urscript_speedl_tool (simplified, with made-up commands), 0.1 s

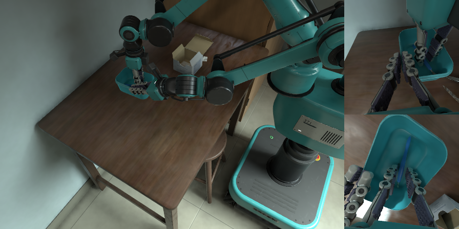R -151 742 727, -1 100 0, 19 0 98, 20. L -161 703 661, -75 50 44, 46 -9 88, 5. Camera 837, -2 80 60, 100 3 0

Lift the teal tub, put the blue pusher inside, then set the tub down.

right: speedl(in_tool([0.002, 0.002, -0.010, 0.00, 0.00, 0.00]), a=5)
right: rq_move(210)
left: speedl(in_tool([0.000, 0.000, 0.000, 0.00, 0.00, 0.00]), a=5)
left: rq_move(255)
